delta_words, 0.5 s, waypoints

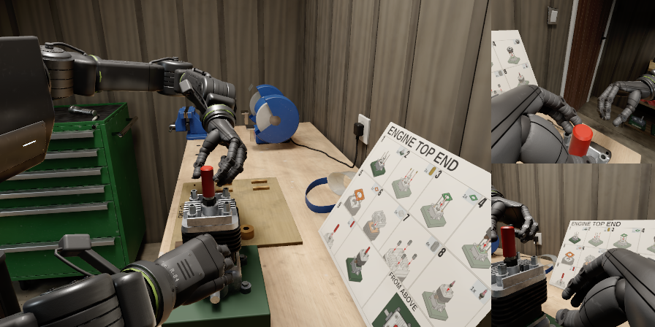R -73 287 400, -4 63 78, 87 -36 34, 11, tips 13 27 105, 18 51 105, 3 51 105, -10 52 102, -23 53 92. L -68 225 546, -43 64 -64, -82 3 58, 34, tips 13 -16 105, 20 -62 105, 6 -63 105, -9 -34 53, -18 -33 48. Base. Camera 462, -1 35 94, 100 4 0

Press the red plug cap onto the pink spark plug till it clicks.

R right 0i500501500m500500500r500500500l500500500 L right 18 up 46 away 27t500500500i500500500m500500500r500500502l501500502 B500500500
